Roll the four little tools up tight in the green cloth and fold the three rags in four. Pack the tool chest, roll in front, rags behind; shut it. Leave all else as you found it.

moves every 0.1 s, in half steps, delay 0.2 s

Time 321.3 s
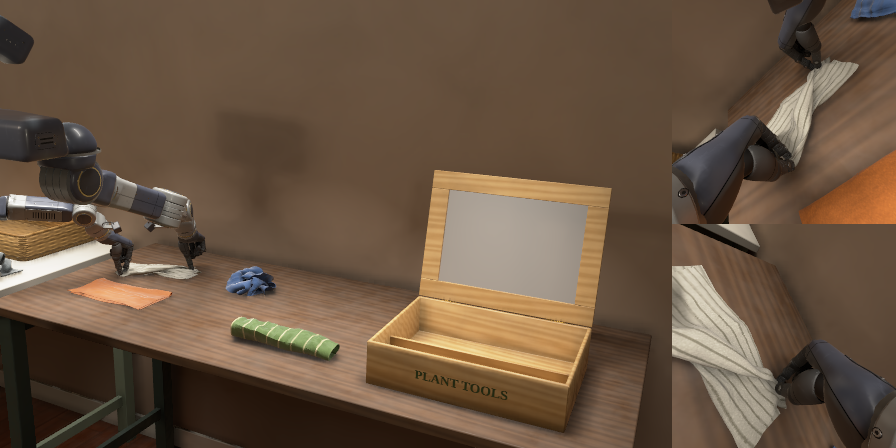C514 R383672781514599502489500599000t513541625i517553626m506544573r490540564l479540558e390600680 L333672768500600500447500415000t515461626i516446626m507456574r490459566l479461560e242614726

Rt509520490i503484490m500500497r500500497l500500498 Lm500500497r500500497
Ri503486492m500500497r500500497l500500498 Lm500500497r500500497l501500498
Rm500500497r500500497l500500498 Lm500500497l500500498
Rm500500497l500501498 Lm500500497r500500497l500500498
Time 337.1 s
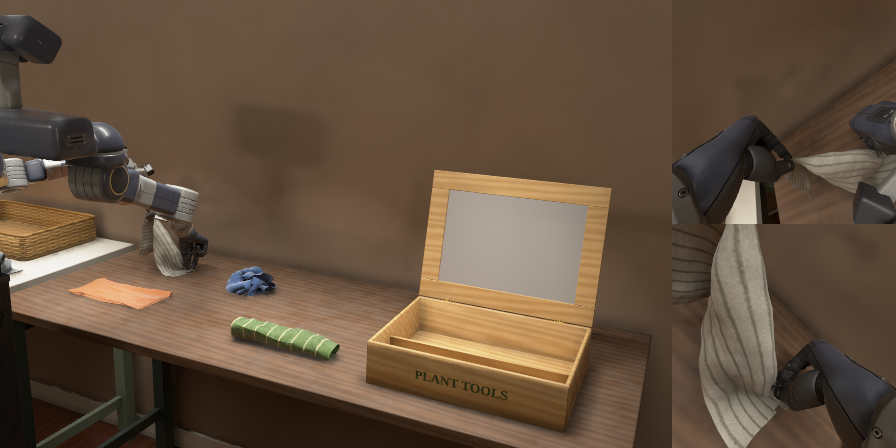C514 R381672784499600497532504595000t513535625i523548625m507551626r491539559l479539554e396599687 L349632799504600508455509411000t515462625i517449626m507455562r490457556l478458551e263594742

R512480490503502500500i499495498l500501499
R514472488503502500500r499501499l500501499
R514470488503502500500
R512472490503502500500t503519494m499491496r499501499l500501499e521486495
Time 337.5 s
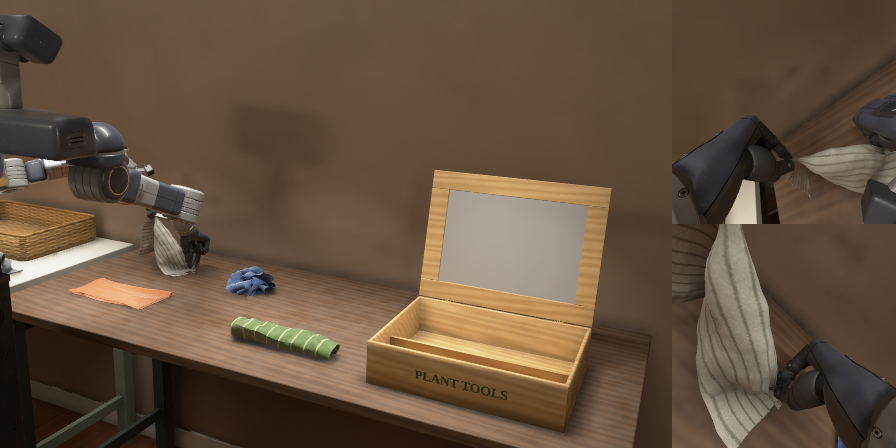C514 R384669783499600498533502594000t513535625i523547625m507551626r491540558l479540552e400599686 L349632799504600508455509411000t515462625i517449626m507455562r490457556l478458551e262594742

R511474491501502499500r500502499
R510480493501502499500
R507486493t503520494i498495498m498490495
hold
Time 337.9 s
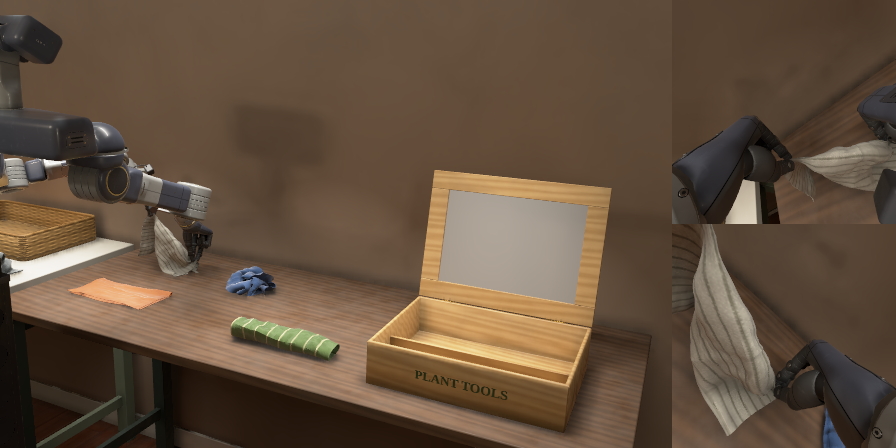C514 R386664782500600499535501594000t513535625i523547624m507551626r490542556l478541551e405597684 L349632799504600508455509411000t515462625i517449626m507455562r490457556l478458551e262594742

R501494496
Ri499495498
hold
hold
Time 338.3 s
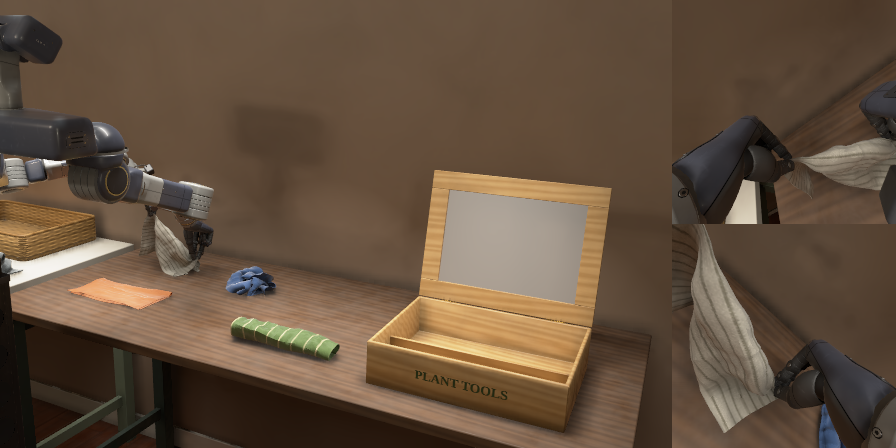C514 R387662781500600500535500594000t513536625i522547624m506550626r490543556l478541551e407596683 L349632799504600508455509411000t515462625i517449626m507455562r490457556l478458551e262594742

hold
R500500497m499490495
R499500499
R499500499
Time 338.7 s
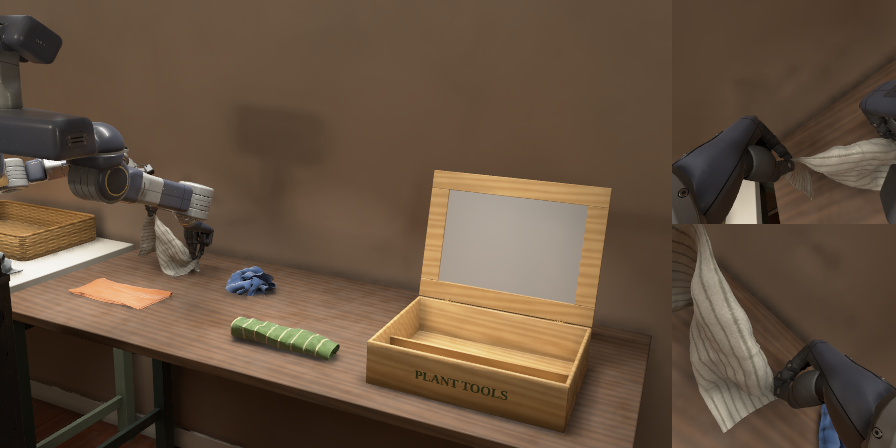C514 R387662781500600500535500594000t514536625i523546624m506550626r490543556l478541551e407596683 L349632799504600508455509411000t515462625i517449626m507455562r490457556l478458551e262594742

Rt503520493
hold
hold
R504492496503502500500
R510484493
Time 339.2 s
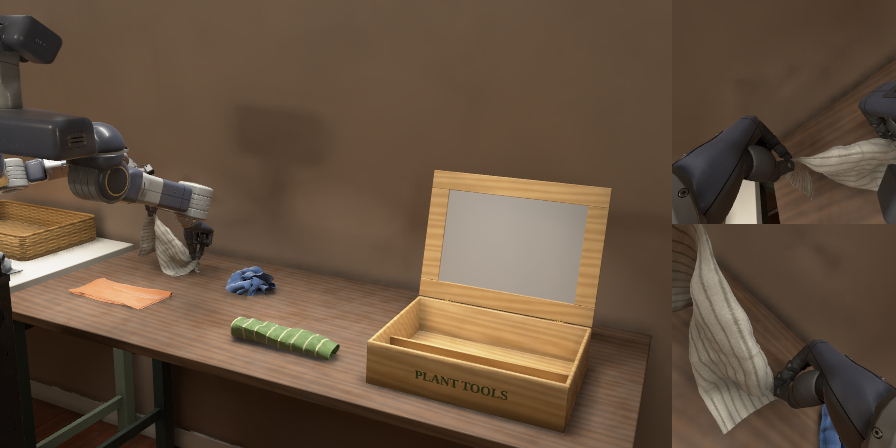C514 R387662781500600500535500594000t514536625i523546624m506550626r490543556l478541551e406596684 L349632799504600508455509411000t515462625i517449626m507455562r490457556l478458551e262594742

R514476488501502499500
R517472485501502499500
R519468485503504500500
R522464485504504498500
